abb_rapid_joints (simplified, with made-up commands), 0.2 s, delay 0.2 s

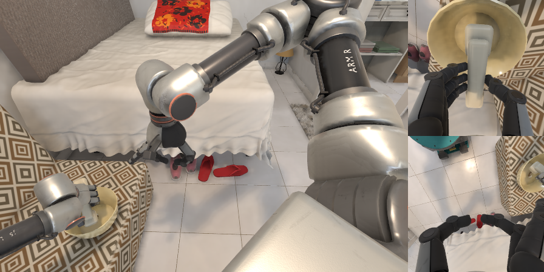R joints 129 49 -124 139 104 -70 44, 438 -231 387, 1 0 -100, 80 59 1, 15, tips 0 -17 128, 23 103 129, 0 16 130, -23 100 131. L joints 75 11 -111 80 48 -54 -14, 701 5 140, 45 -11 -88, 24 97 0, 28, tips 0 24 145, 23 -23 147, 0 -22 147, -23 -22 146. Torso joints 359. Base. Camera 113 -57 793, 56 -51 -65, -67 -74 0
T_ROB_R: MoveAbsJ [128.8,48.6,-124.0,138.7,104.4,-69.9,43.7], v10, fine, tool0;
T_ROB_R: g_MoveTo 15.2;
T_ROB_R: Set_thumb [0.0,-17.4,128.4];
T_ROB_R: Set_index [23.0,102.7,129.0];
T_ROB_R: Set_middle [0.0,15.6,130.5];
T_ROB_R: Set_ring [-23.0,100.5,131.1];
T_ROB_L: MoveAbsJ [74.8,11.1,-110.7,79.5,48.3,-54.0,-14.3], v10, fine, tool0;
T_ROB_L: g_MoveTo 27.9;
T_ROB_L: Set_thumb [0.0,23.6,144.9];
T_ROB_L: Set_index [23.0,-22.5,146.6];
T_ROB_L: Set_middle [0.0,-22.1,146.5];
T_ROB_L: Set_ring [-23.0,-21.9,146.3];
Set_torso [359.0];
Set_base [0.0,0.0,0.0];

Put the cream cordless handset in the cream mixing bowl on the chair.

T_ROB_R: g_MoveTo 15.5;
T_ROB_R: Set_thumb [0.0,-17.1,128.9];
T_ROB_R: Set_middle [0.0,16.2,130.3];
T_ROB_R: Set_ring [-23.0,103.5,128.1];
T_ROB_L: MoveAbsJ [73.2,10.5,-111.0,77.9,47.0,-53.0,-14.0], v80, fine, tool0;
T_ROB_L: g_MoveTo 13.4;
T_ROB_L: Set_thumb [0.0,14.7,141.9];
T_ROB_L: Set_index [23.0,-18.6,145.5];
T_ROB_L: Set_middle [0.0,-17.3,145.4];
T_ROB_L: Set_ring [-23.0,-18.7,145.5];
